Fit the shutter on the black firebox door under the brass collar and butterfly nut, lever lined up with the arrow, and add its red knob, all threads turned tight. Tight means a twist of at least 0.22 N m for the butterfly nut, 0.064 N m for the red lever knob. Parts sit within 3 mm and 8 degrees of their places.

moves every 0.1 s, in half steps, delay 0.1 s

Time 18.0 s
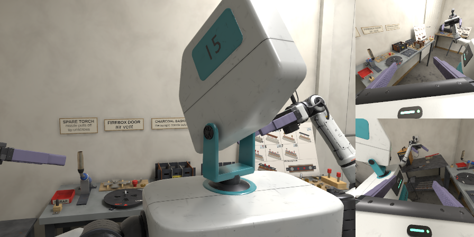C506 R551535442412531463475536590128e640576436 L417546420567531568574483435128e395583331

hold
E507510
E522531
E537553
E542560
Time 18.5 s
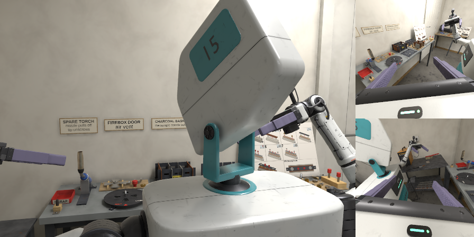C506 R551535442412531463475536590128e640576436 L417546420567531568574483435128e395583331

E531545
hold
hold
hold
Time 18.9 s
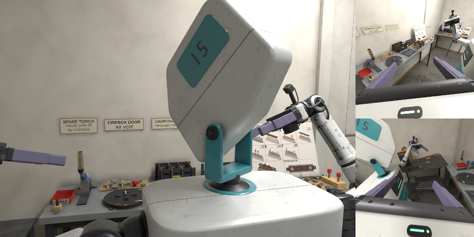C506 R551535442412531463475536590128e640576436 L417546420567531568574483435128e395583331

hold
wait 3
R500494500 L500494500
R500482500e500482500 L500482500e500482500
R500470500e501468499 L500470500e501470499
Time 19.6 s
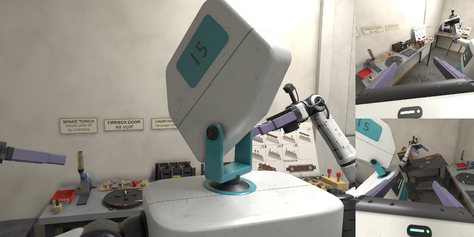C506 R551534442412531463475536590128e640575437 L417545420567531568574483435128e395582331

R500460500e501460499 L500460500e500460500
R500452500e496456504 L500452500e499454501
R500450500e495454506 L500450500e499452501
R500452500e499454501 L500452500e499454501
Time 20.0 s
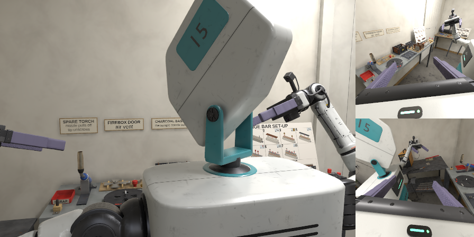C506 R551524442412531463475536590128e640567437 L417535420567531568574483435128e394573331

R500460500e501460499 L500460500e500460500
R500462500e501462499 L500464500e501462499
R500458500e500458500 L500460500e500458500
R500458500e500458500 L500458500e500458500
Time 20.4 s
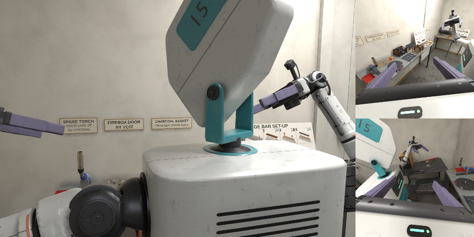C506 R551514442412531463475536590128e640557437 L417526420567531568574483435128e394564331

R500460500e501460499 L500460500e500460500
R500460500e500460500 L500460500e500460500
R500460500e500460500 L500460500e500460500
R500460500e500460500 L500460500e500460500
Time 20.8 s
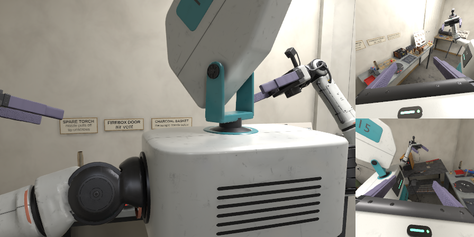C506 R551505442412531463475536590128e640548437 L417517420567531568574483435128e394555331

R500460500e500460500 L500460500e500460500
R500466500e503464497 L500466500e501464499
R500476500e507470493 L500476500e503474497
Re507484493
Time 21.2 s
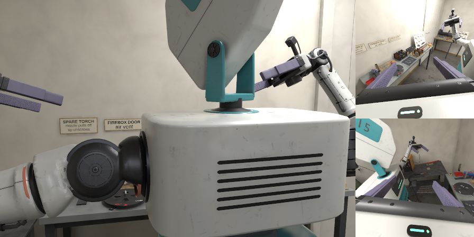C506 R551497442412531463475536590128e640539437 L417509420567531568574483435128e394546331

L500498500
hold
hold
hold
hold
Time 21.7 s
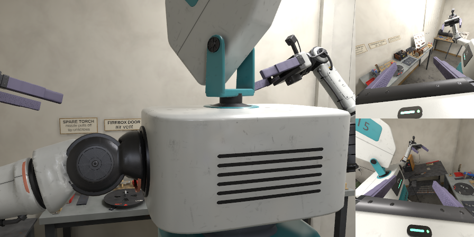C506 R551497442412531463475536590128e641537436 L417508420567531568574483435128e395544331

B504500499
B513500496
B525500493
B536500491
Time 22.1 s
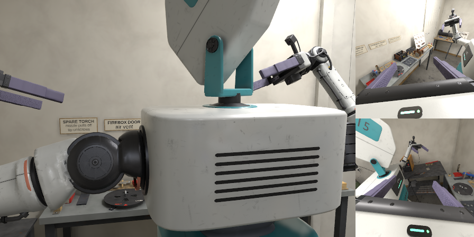C506 R551496444412531464476536590128e640537438 L417508424567531567573484434128e394544334

R499500504 B545499488
B553499486
B558499484
B562499483
